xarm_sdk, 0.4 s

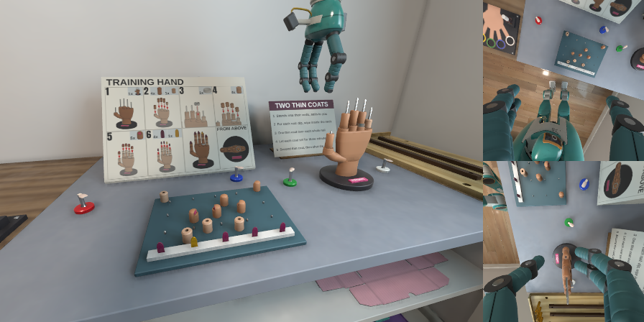R 535 -418 250, -4 -1 -100, 97 -24 -3, 46, tips 0 -38 146, 12 26 147, -12 24 147. L 435 -66 406, 0 0 -100, 0 -100 0, 126, tips 0 75 145, 12 -74 147, -12 -74 147. Base. Head -28 22. Camera 189 -44 264, 82 -44 -38, -47 -88 0
right.set_servo_cartesian([534.8, -418.1, 250.0, -178.2, 1.3, 76.3])
right.set_gripper_position(308)
right.move_thumb(0.0, -37.9, 145.7)
right.move_index(11.5, 25.5, 146.9)
right.move_middle(-11.5, 24.3, 146.6)
left.set_servo_cartesian([434.7, -66.4, 405.7, -179.9, -0.1, 0.0])
left.set_gripper_position(850)
left.move_thumb(0.0, 75.1, 145.4)
left.move_index(11.5, -74.0, 146.6)
left.move_middle(-11.5, -74.0, 146.5)
base.move(0.0, 0.0, 0.0)
head.move(-28.0, 22.0)

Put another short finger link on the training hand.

right.set_servo_cartesian([551.7, -344.6, 250.0, -178.3, 0.8, 75.8])
right.set_gripper_position(192)
right.move_thumb(0.0, -29.3, 145.8)
right.move_index(11.5, 18.2, 146.9)
right.move_middle(-11.5, 19.8, 146.5)
left.set_servo_cartesian([434.7, -66.3, 405.8, -180.0, -0.1, 0.0])
base.move(0.1, 0.1, 0.0)
head.move(-28.1, 22.0)
